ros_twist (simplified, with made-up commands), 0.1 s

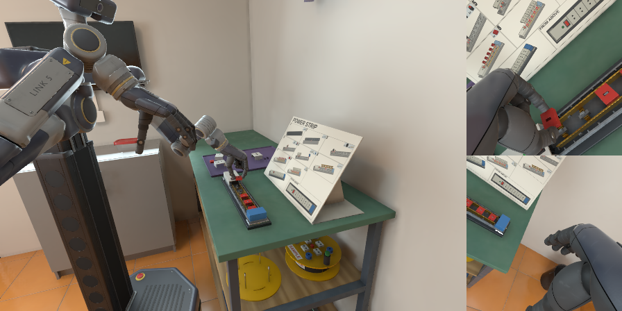R 322 -261 312, 0 0 -100, 98 17 0, 96, tips 15 -12 123, 21 106 124, 4 106 125, -13 107 122, -28 104 102. L 484 75 76, -1 1 -100, -99 -13 0, 11, tips 15 -29 124, 15 -65 125, 7 -45 62, -10 -42 56, -22 -42 51. Base. Camera 484 -765 454, -2 95 -33, 100 0 -6

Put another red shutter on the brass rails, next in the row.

right_twist: {linear: {x: 0.000, y: -0.004, z: -0.001}, angular: {x: 0.00, y: 0.00, z: 0.00}}
right_gripper: {position: 0.096}
right_thumb: {thumb_x: 0.000, thumb_y: 0.000, thumb_z: 0.000}
right_index: {index_x: 0.000, index_y: 0.000, index_z: 0.000}
right_middle: {middle_x: 0.000, middle_y: 0.000, middle_z: 0.000}
right_ring: {ring_x: 0.000, ring_y: 0.000, ring_z: 0.000}
right_little: {little_x: 0.000, little_y: 0.000, little_z: 0.000}
left_twist: {linear: {x: 0.004, y: -0.082, z: -0.066}, angular: {x: 0.01, y: 0.02, z: 0.35}}
left_gripper: {position: 0.000}
left_thumb: {thumb_x: 0.000, thumb_y: 0.000, thumb_z: 0.000}
left_index: {index_x: 0.000, index_y: 0.000, index_z: 0.000}
left_middle: {middle_x: 0.000, middle_y: 0.000, middle_z: 0.000}
left_ring: {ring_x: 0.000, ring_y: 0.000, ring_z: 0.000}
left_little: {little_x: 0.000, little_y: 0.000, little_z: 0.000}
cmd_vel: {linear: {x: 0.000, y: 0.000}, angular: {z: 0.00}}
